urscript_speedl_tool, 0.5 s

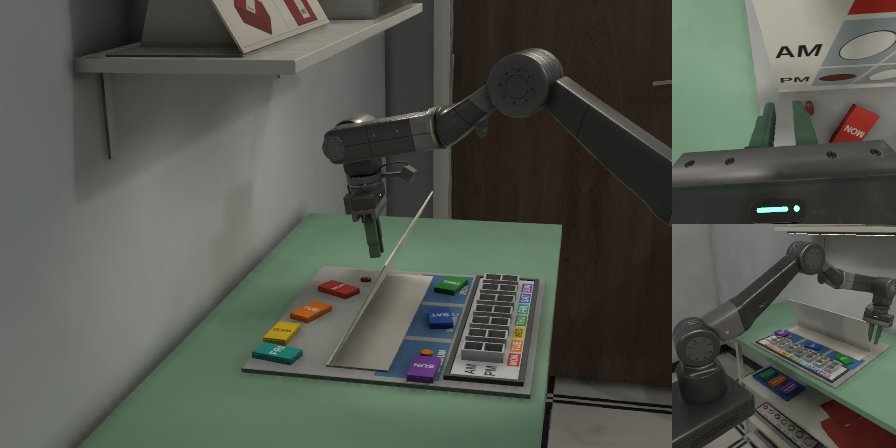R 63 582 1731, 14 99 -3, -23 0 -97, 19. Base. Camera 645, -1 29 96, 100 3 0

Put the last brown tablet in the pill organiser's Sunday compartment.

speedl(in_tool([-0.030, 0.059, 0.030, 0.03, 0.00, -0.17]), a=5)
rq_move(211)
set_base([0.000, 0.000, 0.000])
